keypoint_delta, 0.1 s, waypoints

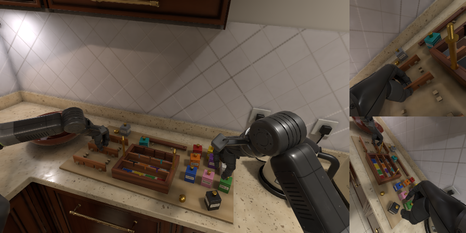R 159 366 368, -1 100 0, -24 0 97, 16, tips 15 25 124, 15 68 126, 6 43 75, -10 40 66, -21 39 60. L -283 541 638, 0 100 0, -29 0 -96, 3, tips 15 -38 124, 21 -56 125, 4 -56 126, -10 -40 66, -21 -39 60. Base. Camera 588, 4 49 87, 100 -8 0

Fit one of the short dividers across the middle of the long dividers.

R500500500499501505502500496t501501500i500501499m501500499r500500500l500500499 L500500500501500504499500496t499495497i500502499m502503498r500500500l501500500 B499500500
